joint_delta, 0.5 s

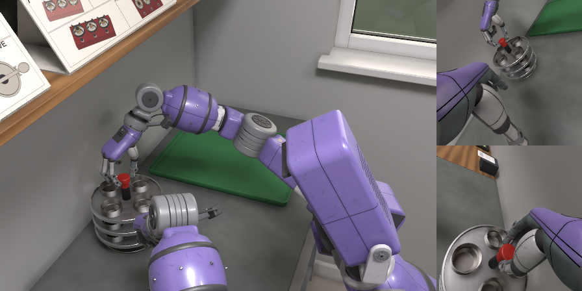R joints 144 54 -85 57 108 -81 -30, 623 -370 199, 0 0 -100, 81 58 0, 28, tips 14 25 125, 24 67 126, 7 69 126, -10 40 66. L joints 140 18 -71 89 95 -77 16, 506 -83 226, 0 0 -100, -51 86 -1, 65, tips 15 8 124, 15 -100 126, 6 -44 74, -10 -40 66. Torso joints 305. Base. Camera 411 591 952, -3 -82 -57, -100 4 0

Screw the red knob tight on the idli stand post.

R521550466652361563816482t504532489i497486495m499484493r500500495 L500499500498500500500501t500500500i500498500m500500500r500500500 B500500500
